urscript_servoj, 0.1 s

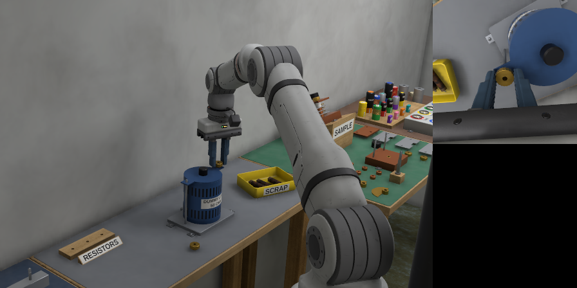R joints 47 58 57 0 66 167, 540 -524 951, 0 0 -100, 57 82 0, 24. Torso joints 541. Camera -109 852 1603, 40 -84 -37, -90 -44 4
servoj([0.8290, 1.0065, 0.9913, 0.0003, 1.1441, 2.9140])
rq_move(200)
set_torso([0.541])

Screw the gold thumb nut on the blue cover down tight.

servoj([0.8288, 1.0064, 0.9897, -0.0002, 1.1460, 2.4782])
rq_move(166)
